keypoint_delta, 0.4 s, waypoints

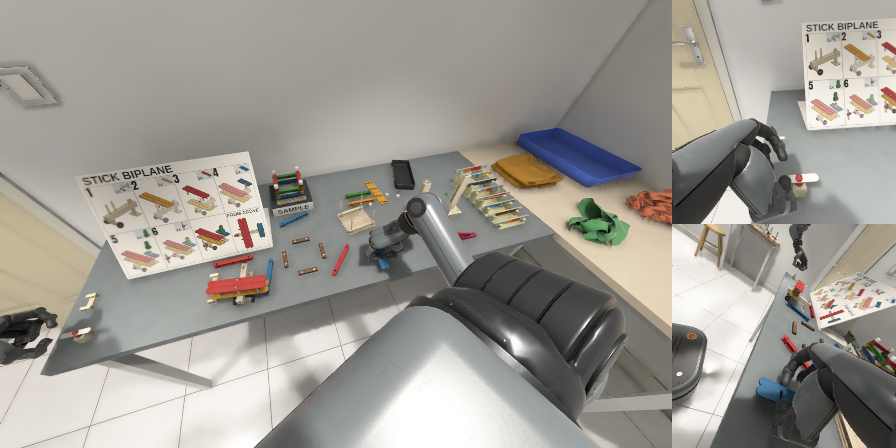R 135 580 375, 2 100 -1, -100 2 -2, 9, tips 17 28 108, 25 62 109, 6 44 65, -13 41 57. L -641 546 149, 47 84 28, 51 0 -86, 9, tips 17 -28 108, 26 -64 109, 6 -43 75, -13 -40 67. Base. Camera 609, 0 75 66, 100 0 0

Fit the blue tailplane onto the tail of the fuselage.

R449452501499499487517500497t501506498i500493497m500501499r500501499 L500500500498500504502500496t500500500i500500500m500500500r500500500 B500500500
